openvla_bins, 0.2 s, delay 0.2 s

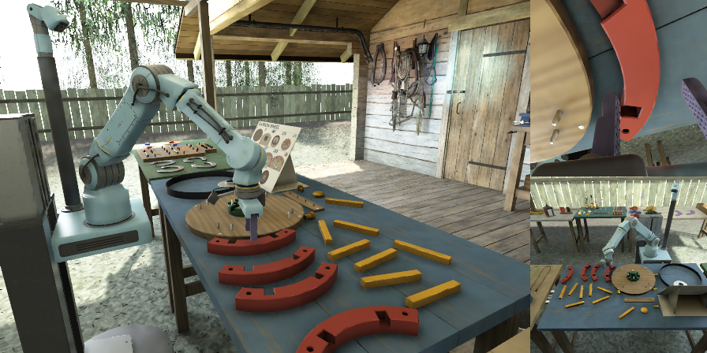R -43 135 863, 2 97 26, 25 24 -94, 53. Base. Camera 413, -3 -97 -25

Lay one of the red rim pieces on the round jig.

129 140 130 128 128 128 188 128 128 128
